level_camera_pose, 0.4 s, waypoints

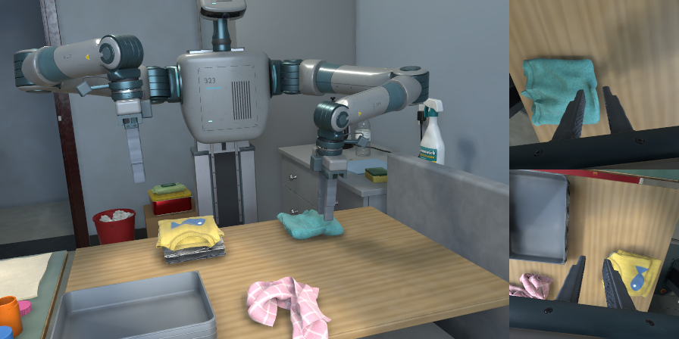R -262 230 991, 3 100 1, -23 0 97, 30. L 166 404 1190, -6 99 10, 22 11 -97, 32. Base. Camera 478, -1 23 97, 100 5 0
R435557498503600501477500597030 L541601547494599510522511403032 B500500500

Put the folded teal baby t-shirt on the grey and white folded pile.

R472569519509600502481500598030 L545600550490600500518502402032
